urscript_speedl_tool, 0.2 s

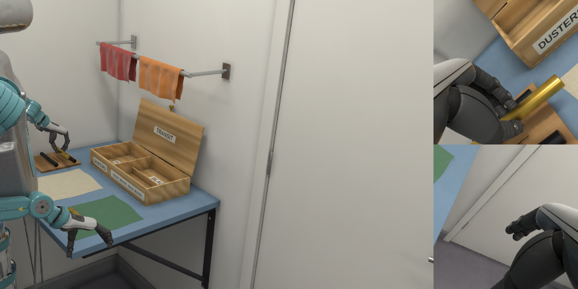R -314 824 1188, 16 99 6, 90 -17 40, 96, tips 15 -12 123, 21 106 124, 4 106 125. L -614 801 1865, 3 100 3, -73 4 -68, 12, tips 15 -33 124, 22 -60 125, 5 -61 125. Base. Camera 1675, 3 36 93, 100 -9 0

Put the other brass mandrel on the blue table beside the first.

speedl(in_tool([0.000, 0.000, 0.000, 0.00, 0.00, 0.00]), a=5) # right
rq_move(0) # right
set_thumb([0.000, 0.000, 0.000]) # right
set_index([0.000, 0.000, 0.000]) # right
set_middle([0.000, 0.000, 0.000]) # right
speedl(in_tool([0.139, 0.028, -0.031, 0.00, 0.00, 0.00]), a=5) # left
rq_move(254) # left
set_thumb([0.006, -0.002, 0.002]) # left
set_index([0.000, 0.000, 0.000]) # left
set_middle([0.000, 0.000, 0.000]) # left
set_base([0.000, 0.000, 0.00])
